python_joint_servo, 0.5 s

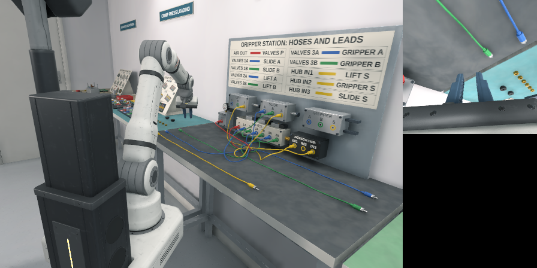R joints -7 21 93 7 36 -14, 697 97 101, 48 14 -87, -28 96 0, 21. Torso joints 345. Base. Camera -528 -422 408, 90 32 -30, 34 -94 2
arm.servo_j([-0.126, 0.373, 1.625, 0.128, 0.629, -0.242])
arm.gripper.move(0.021)
torso.move(0.345)
base.move(0.000, 0.000, 0.000)

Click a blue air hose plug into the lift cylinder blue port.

arm.servo_j([-0.177, 0.383, 1.650, 0.386, 0.678, -0.750])
